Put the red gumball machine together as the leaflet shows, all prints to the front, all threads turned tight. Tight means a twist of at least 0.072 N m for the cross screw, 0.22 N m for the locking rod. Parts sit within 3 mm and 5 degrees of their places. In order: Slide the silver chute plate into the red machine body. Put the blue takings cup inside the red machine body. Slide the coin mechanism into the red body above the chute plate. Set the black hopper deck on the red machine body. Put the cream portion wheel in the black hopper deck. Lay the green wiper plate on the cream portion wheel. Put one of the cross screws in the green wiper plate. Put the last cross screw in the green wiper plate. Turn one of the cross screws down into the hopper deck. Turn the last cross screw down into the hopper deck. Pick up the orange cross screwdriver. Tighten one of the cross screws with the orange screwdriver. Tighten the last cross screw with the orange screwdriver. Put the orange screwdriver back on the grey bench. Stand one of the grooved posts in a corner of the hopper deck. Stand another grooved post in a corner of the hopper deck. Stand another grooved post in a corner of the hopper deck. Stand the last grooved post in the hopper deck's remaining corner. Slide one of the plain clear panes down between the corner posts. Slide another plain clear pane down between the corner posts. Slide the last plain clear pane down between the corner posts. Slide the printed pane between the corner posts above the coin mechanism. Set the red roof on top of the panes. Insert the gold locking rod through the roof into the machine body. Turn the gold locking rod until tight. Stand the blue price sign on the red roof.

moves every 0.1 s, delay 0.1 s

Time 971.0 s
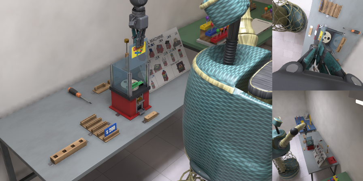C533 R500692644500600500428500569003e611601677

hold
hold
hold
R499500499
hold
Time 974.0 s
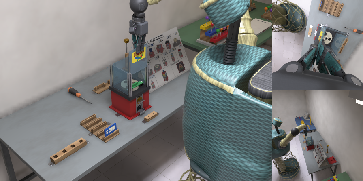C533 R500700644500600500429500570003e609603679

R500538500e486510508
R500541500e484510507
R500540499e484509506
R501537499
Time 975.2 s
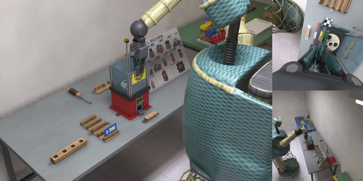C533 R500730644500600501429499570002e595609683

R499501500499500500518
R499498500
R499489499e507500502
R500478500500500500540e512496500
R501472504500501500540e517495499
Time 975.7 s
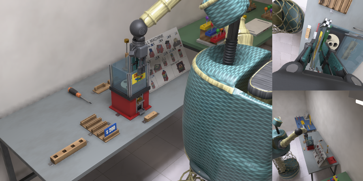C533 R500728644500600500429500570024e596610683

R502473511500502500540e519496500
R503483524500505500530e520501504
R505493537500509500500e520505508
R506499547500511500500e521509511
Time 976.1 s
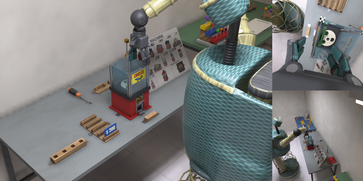C533 R501717649500600500431500573087e604608684

R506500552500512500500e520510511
R507500553501512500500e519510510
R507500553501513500500e517509508
R507500553501513499500e514509508
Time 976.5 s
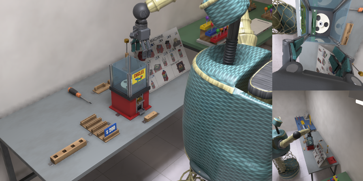C533 R504717672499600500445500584090e614613689

R507501554501513499500
R507502554501512500500
R507502554501512500500e510511508
R507502554501513500500
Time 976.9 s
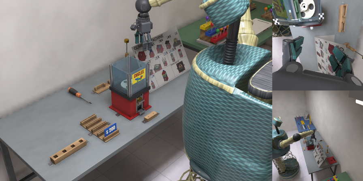C533 R507718696500600499463500593090e620617693

R507503554501513500500
R507504554501512500500
R506504553501512500500e498511508
R506503553501512500500e497512509
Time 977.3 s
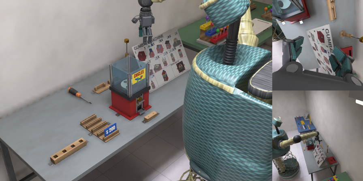C533 R511719720500600499481501598090e622622696

R506504554501513500500e495512508
R507504553501513499500e492512508
R506503553501512499500
R506503553501512500500
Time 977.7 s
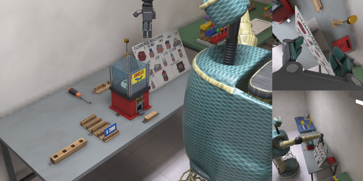C533 R514721744500600499501501600090e620628700

R506504553501513500500
R506507553501513500500e485517509
R506512551501513500500e484521511
R506522547502513500500
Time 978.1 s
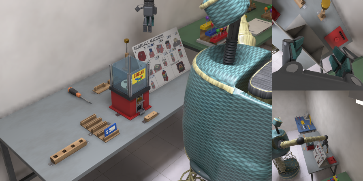C533 R517723770500600499522501598090e612637705

R504532541502513500500
R503541533501513500500
R502546528501513500500
R502547526502513500500e483531511
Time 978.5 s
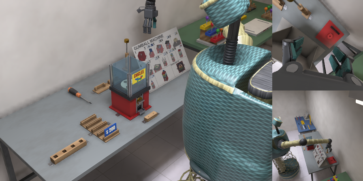C533 R520736786500600499539501592090e605645709

R502547525502513500500
R503548525501512500500
R502548525501512500500
R501545523501512501500
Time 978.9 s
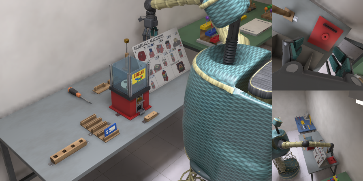C533 R521757798500600499556501583090e597660713

R501539520501510501500
R501529514501507500500
R500518509501505500500
R499508503
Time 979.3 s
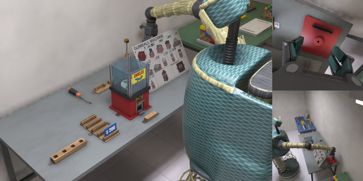C533 R522774807500600499568501573090e589676715

hold
hold
hold
R499499500
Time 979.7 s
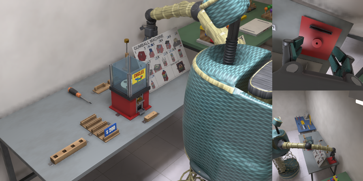C533 R522776808500600499569501572090e588678715

hold
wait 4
R500499499
hold
R501498499
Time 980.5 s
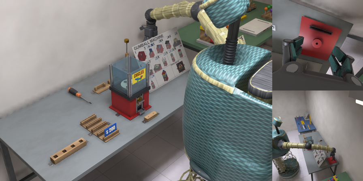C533 R522776808500600500569500572090e587678715

hold
hold
hold
hold
Re494496498
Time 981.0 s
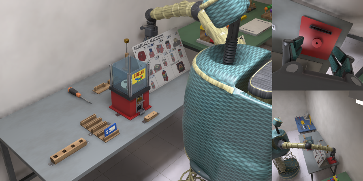C533 R523776808500600500569500572090e588677715

Re487491495
R499499499e486492495
R501499499e487492495
Re486492494
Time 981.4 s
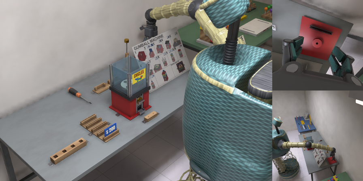C533 R522776808500600500569501572090e584675714

Re485493494
R498499499
hold
hold
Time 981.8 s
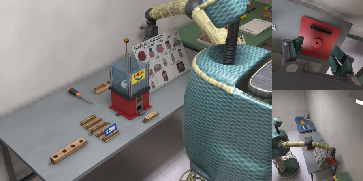C533 R522776808500600500569500572090e578672712

hold
hold
hold
R500508498500500500466
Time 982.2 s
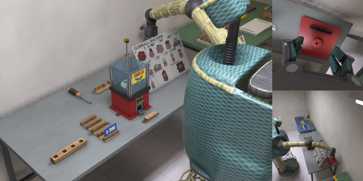C533 R522776808500600500569500572090e578672712

R500519498
R500526498
R500527498501501500500
R501523497
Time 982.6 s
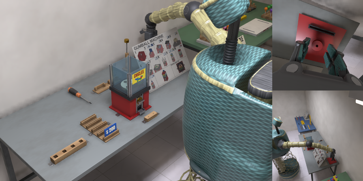C533 R522787808500600500570500572056e577678712

R501515498
R500506499
hold
hold
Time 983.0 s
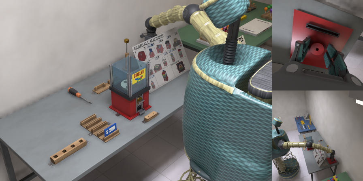C533 R523791807500600500570500571056e576681713

R500499499500500500460
R500500499500500500460
R500500500500500500460
R500499500500500500462
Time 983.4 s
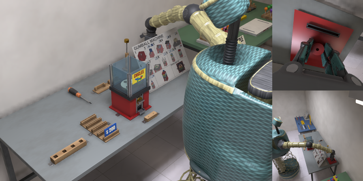C533 R523791807500600500570500571035e576681713

hold
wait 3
R500488499
R500475499
R499459499
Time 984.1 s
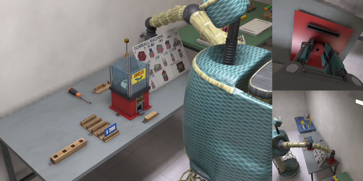C533 R523790807500600500570500571035e577680713

R499450499
R500445499
R500445499
R499445499
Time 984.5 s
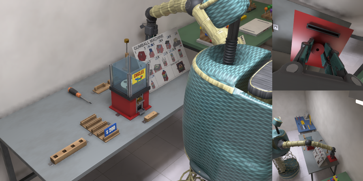C533 R523770807500600500570500571035e579666711

R499445499
R500444499
R499444497
R498446491
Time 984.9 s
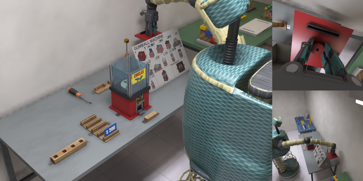C533 R523746807500600500570500571035e582654707

R496448483
R495454473
R493463463
R492476454
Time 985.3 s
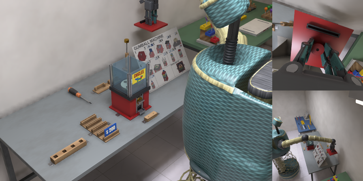C533 R521724800500600500570500571035e585638701

R492488448
R491494446
R491495446e510468478
R491495446
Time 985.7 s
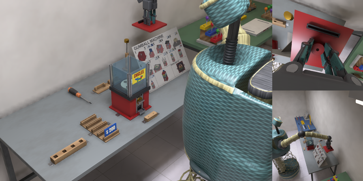C533 R518718779500600501570500571035e590620690

R491495446
R489495445
R489495445
R490495445
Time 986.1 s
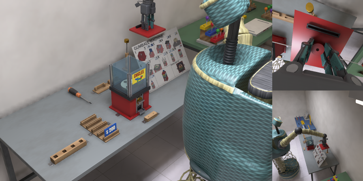C533 R514716755500600501570500571035e592606679

R491495446e501479476
R490495446e501481476
R491496446
R491496446
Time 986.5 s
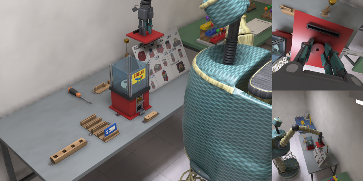C533 R510715732500600501570500571035e592596668

R490496446
R490497446
R490498447
R491498447e496487475
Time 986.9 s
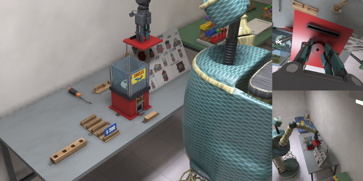C533 R506714708500600501570500571035e590588655

R491499447e496488476
R491499450e495490476
R492499456
R494498468
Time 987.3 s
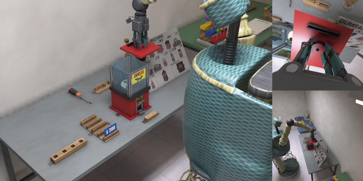C533 R502714685500600501570500571035e588583643

R496499480
R499500491
hold
hold
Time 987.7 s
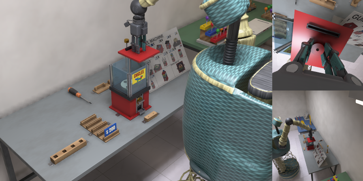C533 R500714675500600500570500571035e586581637

hold
hold
R499499500
hold
hold
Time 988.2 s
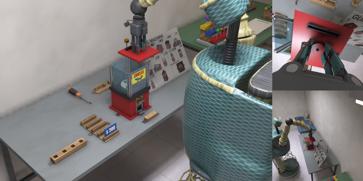C533 R500714675500600500570500571035e587581638

hold
R494500490
R488501480500500499500
R482502471
R479503467
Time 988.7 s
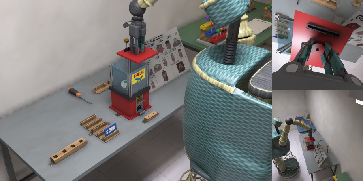C533 R498714671500600500570500572035e584581635

R480503468
R483504473499501500500
R489507482
R495510492
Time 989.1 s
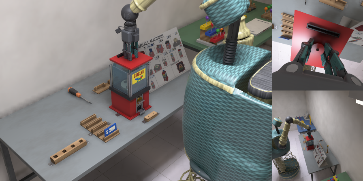C533 R489716658501600500570499571035e575581628

R499507498
R500503500
R500502499
R500503499
